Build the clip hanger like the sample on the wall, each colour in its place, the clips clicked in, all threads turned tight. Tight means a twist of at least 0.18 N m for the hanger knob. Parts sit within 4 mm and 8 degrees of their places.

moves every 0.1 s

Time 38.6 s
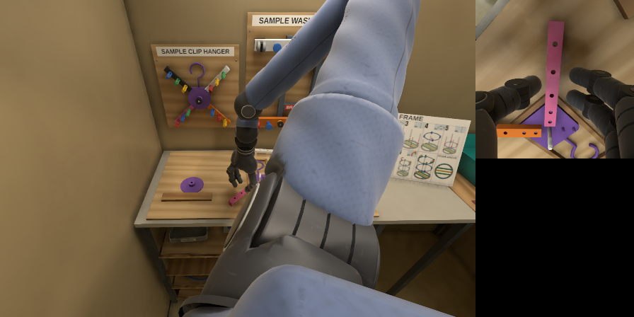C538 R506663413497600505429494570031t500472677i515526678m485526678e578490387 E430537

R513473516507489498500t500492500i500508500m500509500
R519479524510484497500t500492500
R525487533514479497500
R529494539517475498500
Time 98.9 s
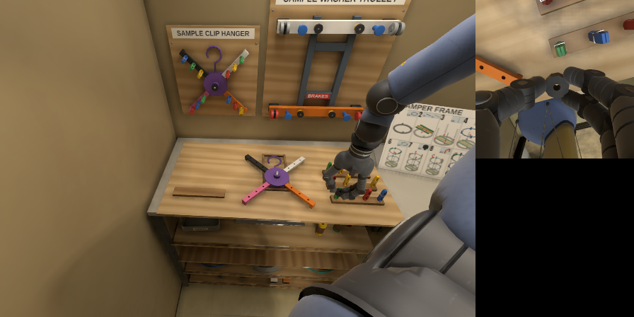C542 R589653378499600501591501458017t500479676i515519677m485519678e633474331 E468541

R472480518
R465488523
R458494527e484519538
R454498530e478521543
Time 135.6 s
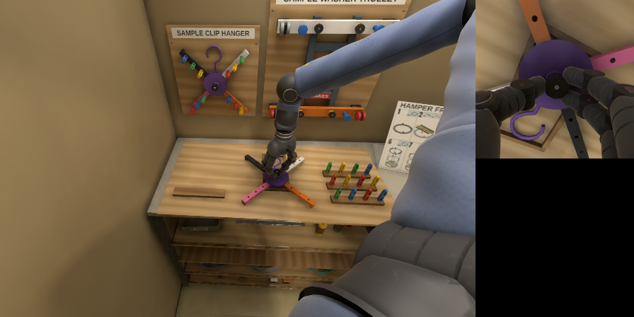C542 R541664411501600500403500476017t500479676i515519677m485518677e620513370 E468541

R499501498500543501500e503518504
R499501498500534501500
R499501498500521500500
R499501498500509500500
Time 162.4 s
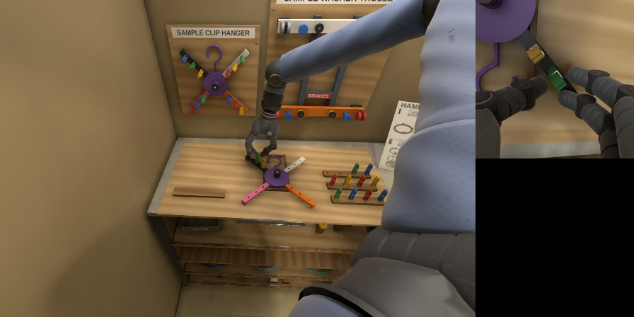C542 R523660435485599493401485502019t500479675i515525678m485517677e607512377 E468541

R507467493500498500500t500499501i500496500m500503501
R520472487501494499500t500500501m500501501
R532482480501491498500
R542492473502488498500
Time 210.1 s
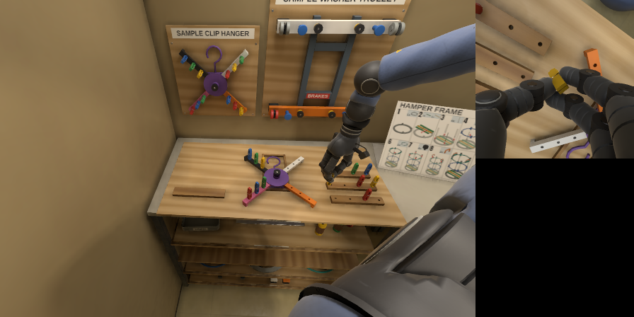C542 R586650392494599492408491462000t500490674i515514678m485499673e651498329 E468541

R458501478496523505500
R466501482497519504500
R476501488498513503500e504523510
R485502492499507502500e501517510
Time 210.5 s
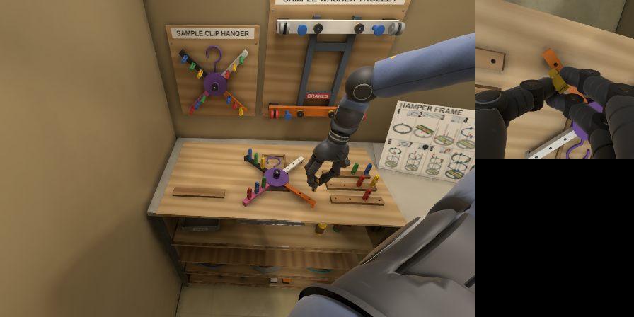C542 R570651385486599491402485491000t500490674i515514678m485499673e654506331 E468541

R494501496499503501500e502515508
R498500498e502514507
R499499499500500501500
hold
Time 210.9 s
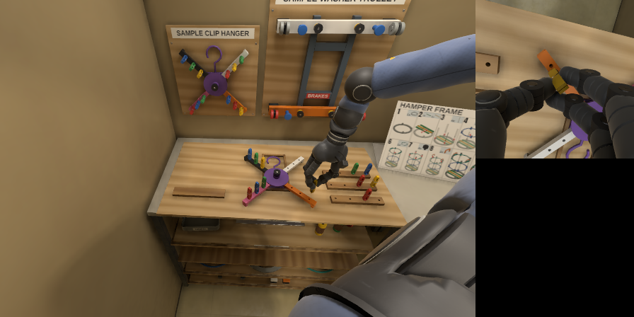C542 R569651384485598490402484493000t500490674i515514678m485499673e654507331 E468541

R500500498
R500504498
R499508498500501500500t500525486i500470485
R498514497
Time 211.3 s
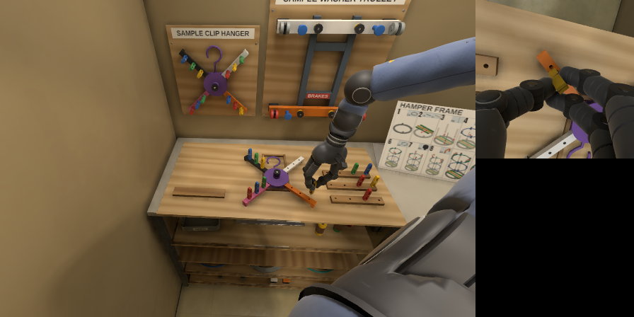C542 R569654384484598490402484494000t500490674i515514678m485499673e654508331 E468541

R499519497
R499519498
R500517499
R500516498
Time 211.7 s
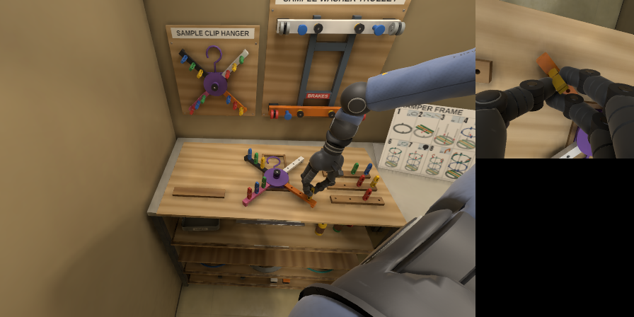C542 R569662384484598490402484494000t500491674i515514678m485499673e655515334 E468541

R500514498
R499513498t500526485i500473488
R499515499
R500514499
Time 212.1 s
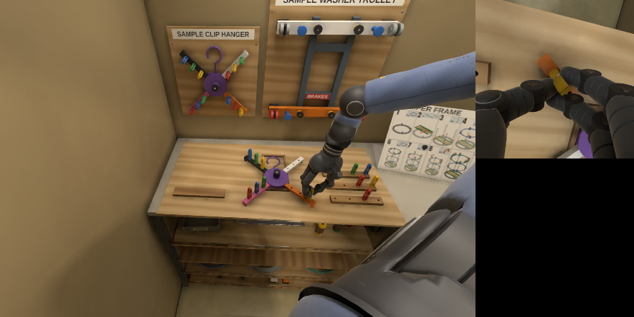C542 R569664385484598490402484494000t500492673i515515677m485500673e656517337 E468541

hold
R499513498
hold
R499511498
R499507498
R499502498
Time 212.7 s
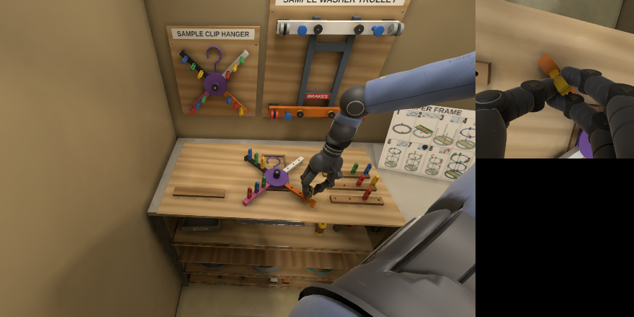C542 R569664385484598490402483494000t500492672i515515678m485500673e655517336 E468541

R498497498
R498494498
R499494498
hold
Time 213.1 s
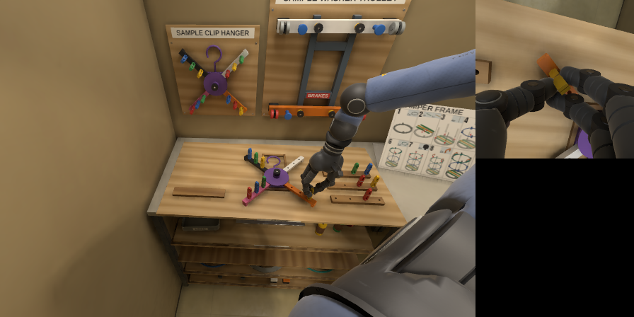C542 R569662384484598490402484494000t500492673i515515679m485500673e655515334 E468541

hold
hold
hold
R499502498501501500500
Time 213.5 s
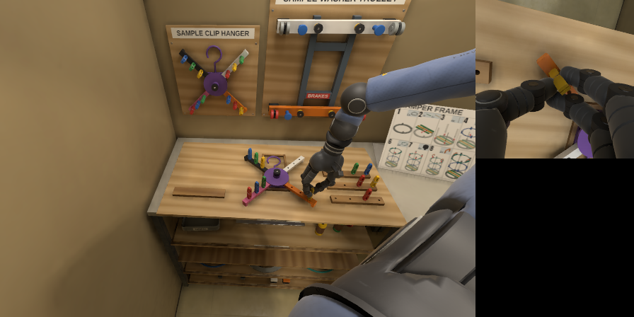C542 R569662384485598490402484494000t500492673i515515679m485500673e655515334 E468541

R498504497501502500500
R496503495500504500500
R494501494500505500500
R494501494500505500500
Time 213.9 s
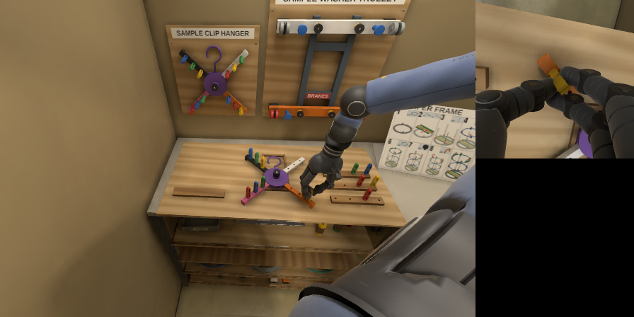C542 R568663382484598491401484499000t500492673i515515679m485500673e655516334 E468541

R495501494500504500500
hold
hold
R498501498
hold
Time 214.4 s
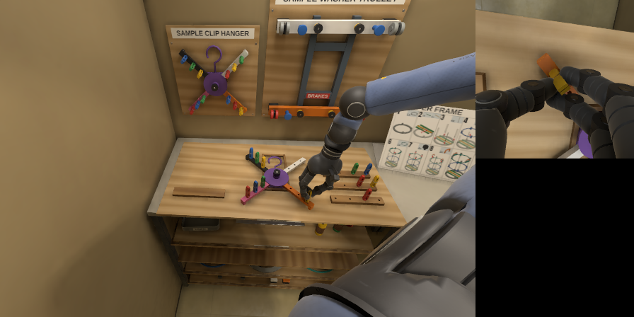C542 R567663381484598492401484502000t500492673i515515679m485500673e656516335 E468541

Rt500520489i500479490m500489494
R499501498t500507497i500492497m500496498
Rt500499500i500501500m500501500
R499501499t500498500i500502500m500502500
Rt500497500i500503500m500503500
R499500498t500496500i500504500m500504500
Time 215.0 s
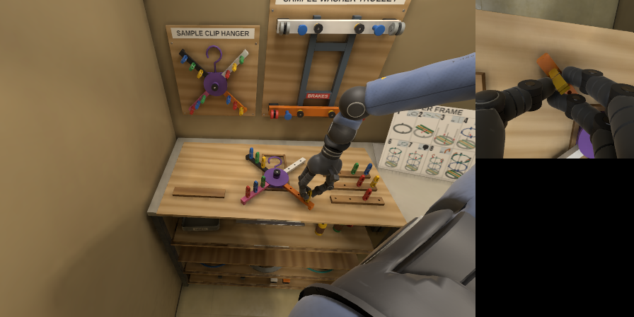C542 R567663382484598492401484502000t500489674i515518679m485502673e656517335 E468541

R498499498t500489502i500508500m500516503
R498495498t500488502i500506499m500517503
R499490498t500491502i500503499m500515503
R499481499m500508502
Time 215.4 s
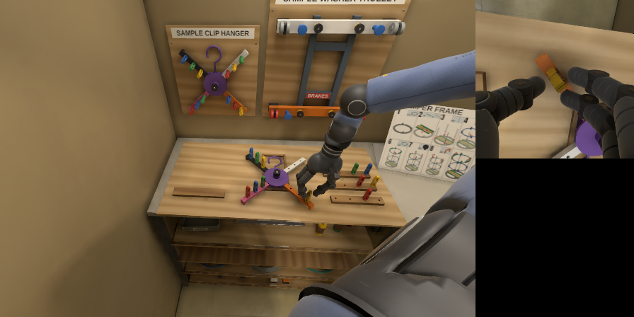C542 R566660381484598492401484502022t500477676i515524678m485519677e656515334 E468541

R500474499i500499500m500504502
R504468502501498500500m500502501e496482495
R509467504501495499500t500501500i500497500m500500501
R517470510501492499500t500503499i500497499m500497499
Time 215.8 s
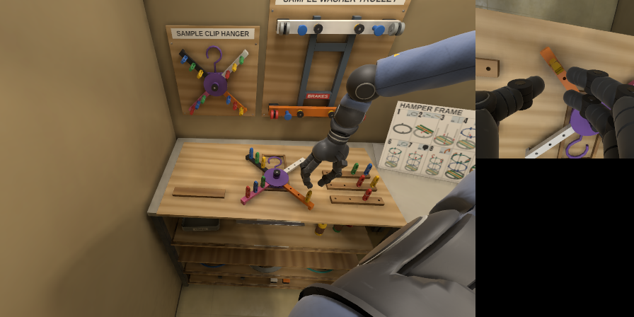C542 R569647383485599492401485497023t500477676i515522678m485522678e654504329 E468541

R525477516501489498500t500501500i500498500m500499500
R534486522501485497500t500504499i500496499m500496499
R540493527502482497500t500498501i500501501m500501501
R545497529502480497500t500503499i500497499m500497499
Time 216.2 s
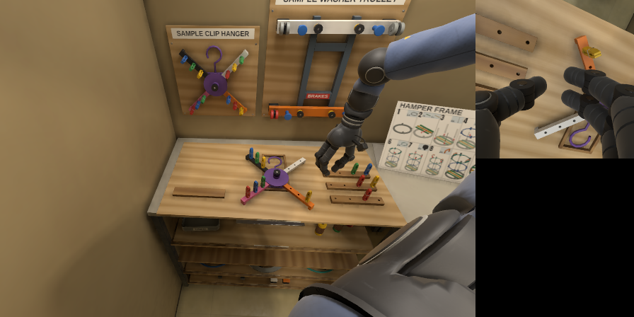C542 R585642394490599491404488474019t500478676i515520678m485520678e652495326 E468541

R547498530503479497500t500499501i500501501m500502501e489497514
R547499530504479497500t500499501m500501500e488498516
R547499530504479497500
R546501529504479497500i500501500m500501500
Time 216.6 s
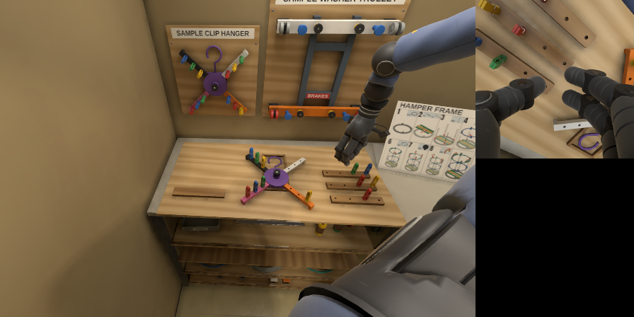C542 R606642408495600493417492444020t500478677i515521678m485520678e648489327 E468541

R544504527505480497500
R537509523504484498500
R529513518503487498500
R519516512503491499500
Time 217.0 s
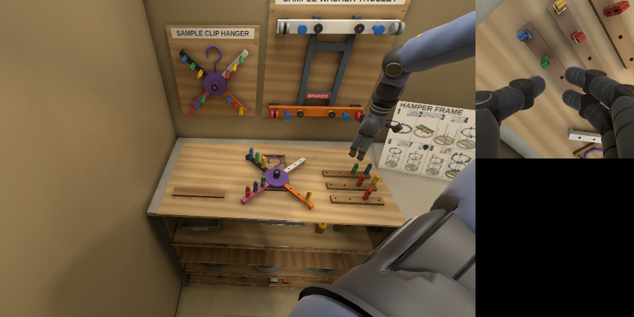C542 R621646417498600497432496427021t500477677i515521678m485521678e646490330 E468541

R511517506503494499500
R505514502
R501510499
R499505498
